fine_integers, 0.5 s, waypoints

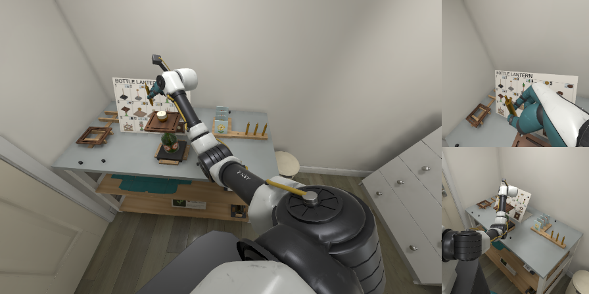R 741 -242 1023, 41 67 -63, 85 -52 0, 2, tips 16 35 124, 16 58 125, 7 45 63, -10 43 56, -22 41 51. Base. Head -41 46. Camera 86 -57 1400, 47 -46 -75, -66 -75 4
74065,-24195,102291,-21839,-12207,-10458,209,1585,3472,12396,1576,5824,12529,658,4538,6253,-1032,4270,5580,-2184,4138,5108,0,0,0,-7180,8016

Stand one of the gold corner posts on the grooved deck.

72947,-24051,101395,-21902,-12322,-10490,0,1661,4564,12028,1768,4789,12147,654,4549,6259,-1067,4220,5624,-2102,4049,5192,4,-31,-2,-7183,8016
